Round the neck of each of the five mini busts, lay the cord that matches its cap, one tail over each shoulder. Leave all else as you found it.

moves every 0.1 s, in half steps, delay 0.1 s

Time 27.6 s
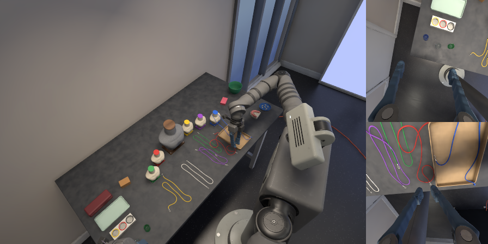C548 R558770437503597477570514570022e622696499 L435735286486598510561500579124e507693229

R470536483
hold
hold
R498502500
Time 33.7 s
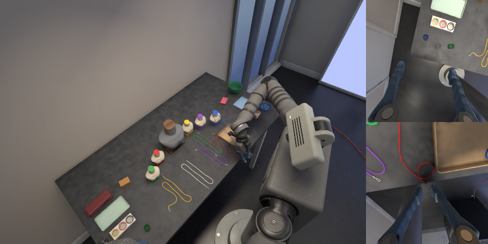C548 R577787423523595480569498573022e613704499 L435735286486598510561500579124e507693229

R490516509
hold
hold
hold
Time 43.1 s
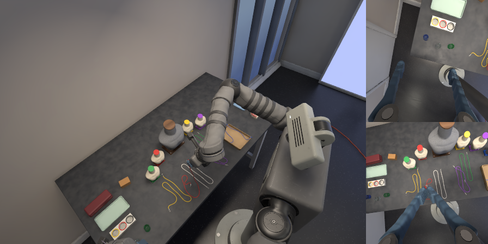C548 R493724381468590531570499572000e541662439 L435735286486598510561500579124e507693229

R478646521491498492500e479608531
R462632536491500492500e490600537
R444616554493500495500e499590542
R424584577494500497500e507568544
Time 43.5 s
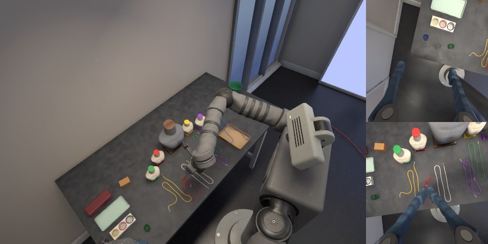C548 R488746386473592527570499572000e538678445 L435735286486598510561500579124e507693229

R410556590e511548542
R400528601e514530537
R397514607e512520528
R397506608e509516520
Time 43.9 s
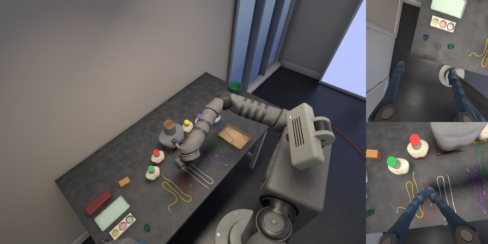C548 R472753401474593526570500572000e540685450 L435735286486598510561500579124e507693229

R395502608e504514511
R397500607e500514502
R400500603e493516491
R405500596e489516482
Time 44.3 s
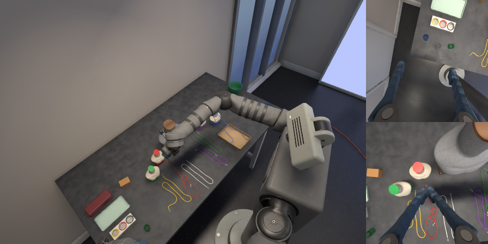C548 R456754418474593526569500572000e540687451 L435735286486598510561500579124e507693229

R412500589e486516473
R420506578e483520467
R428514567
R435530550
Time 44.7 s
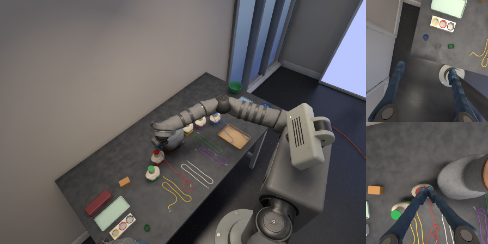C548 R441756433474593525569500572000e537691446 L435735286486598510561500579124e507693229

R440540533
R442540505
R445534479
R455524454
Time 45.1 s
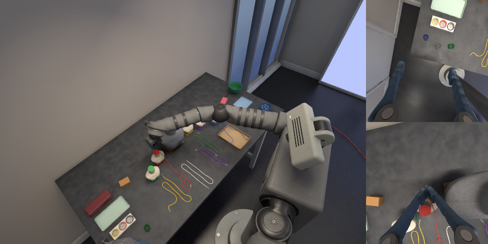C548 R433762435474593525569500572000e532696433 L435735286486598510561500579124e507693229

R466516436
R484508424
R501504419
R525500421
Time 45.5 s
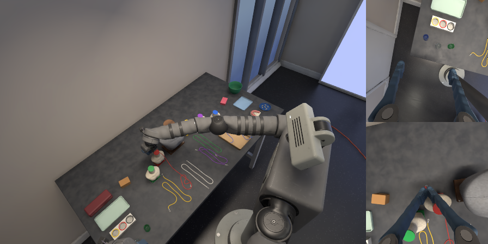C548 R429764424473593526569500572000e529698419 L435735286486598510561500579124e507693229

R549500423
R572502423
R586506419e516488572
R595510416e515492557
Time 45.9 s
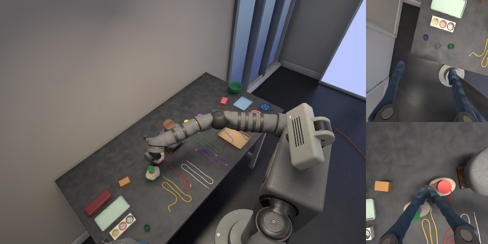C548 R440765410472592526569500572000e532696431 L435735286486598511561500579124e507693229

R598514413e512496540
R597516415e508496526
R595516416e504498513
R590516422e501500506
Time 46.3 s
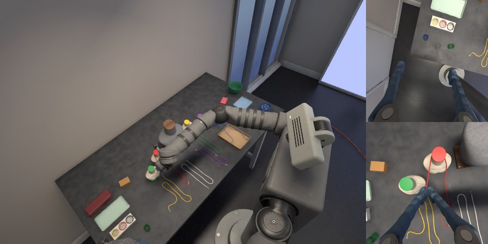C548 R454767398472592526569501572000e533695437 L435735286486598511561500579124e507693229

R588516423
R585516425
R581516428
R579516430
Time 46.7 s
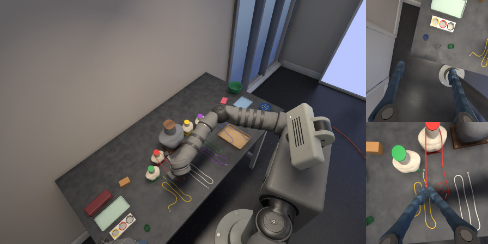C548 R469770384472593526569501572000e533695436 L435735286486598511561500579124e507693229

R574516433e493508479
R571514437e494510477
R569514439e492510474
R567514440e493508470
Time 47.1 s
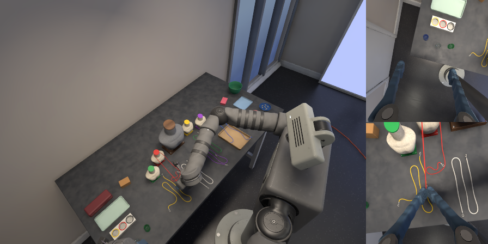C548 R480772375473593526569500572000e532696433 L435735286486598510561500579124e507693229

R564514442e493508468
R562512443498500498500e493508468
R561512447499500496500e493510470
R552510454493500491500
